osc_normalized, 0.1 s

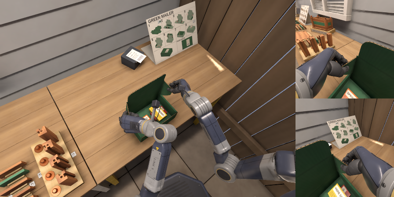R 604 -47 189, 54 41 -74, 68 -72 9, 0, tips 16 40 124, 20 54 126, 4 52 124, -12 52 121, -28 51 110. L 546 202 187, 66 -13 -74, -28 -95 -9, 0, tips 17 -40 124, 23 -54 127, 4 -53 124, -13 -55 121, -27 -49 109. Base. Camera 228 298 896, 44 -26 -86, -40 -91 7

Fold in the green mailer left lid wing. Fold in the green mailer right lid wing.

[-0.017, 0.030, -0.012, 0.021, -0.028, -0.038, 1.00, 0.000, 0.000, 0.000, 0.004, 0.008, 0.002, 0.000, 0.000, 0.000, 0.000, 0.000, 0.000, 0.000, 0.000, 0.000, -0.007, -0.035, -0.012, -0.016, -0.038, 0.043, 1.00, 0.000, 0.000, 0.000, 0.000, 0.000, 0.000, -0.002, -0.008, -0.001, 0.000, 0.000, 0.000, 0.000, 0.000, 0.000, 0.000, 0.000, 0.000]
